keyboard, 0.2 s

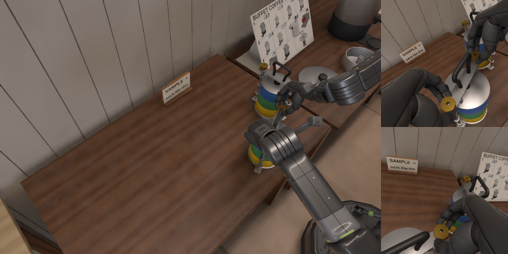R 290 692 579, -33 94 -7, -23 -1 97, 21, tips 14 27 124, 25 63 126, 6 64 125, -10 42 56, -22 41 51. L 223 693 450, 32 94 14, 42 0 -91, 21, tips 16 -28 125, 25 -64 126, 6 -63 125, -10 -42 56, -22 -41 51. Base. Camera 883, -1 81 59, 100 1 0

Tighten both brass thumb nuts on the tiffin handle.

R> f1 e11 x15 L> e11 x15
